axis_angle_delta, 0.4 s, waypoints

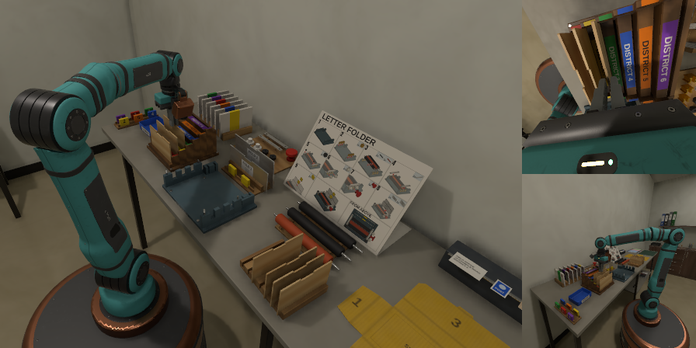R 444 254 146, 0 0 -100, 100 -7 0, 8. Camera -162 -809 802, 58 56 -59, 72 -69 6

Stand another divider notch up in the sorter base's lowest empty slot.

position: -1.6 -9.6 3.5; rotation: 0.01 -0.03 1.00 9.4; gripper: 0.9
